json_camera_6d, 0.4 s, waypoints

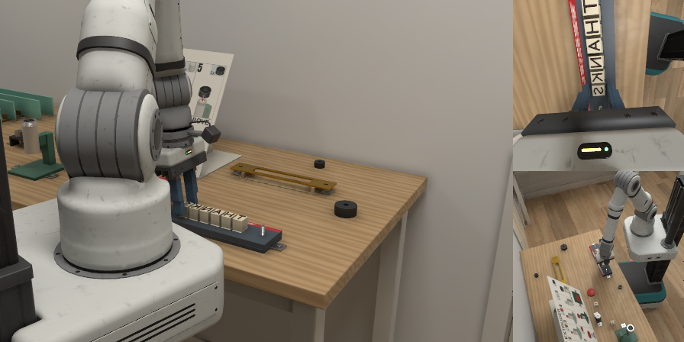R -135 65 1184, 10 95 28, -49 30 -82, 32. Base. Camera 513, 2 -94 -35
{"arm": {"position": [-0.135, 0.065, 1.184], "rotation": [0.864, 0.055, -0.501, -0.493, 0.297, -0.818], "gripper": 0.032}, "base": [0.000, 0.000, 0.000]}

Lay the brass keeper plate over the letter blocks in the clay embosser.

{"arm": {"position": [-0.131, 0.039, 1.178], "rotation": [0.895, 0.034, -0.444, -0.432, 0.309, -0.848], "gripper": 0.060}, "base": [0.000, 0.000, 0.000]}
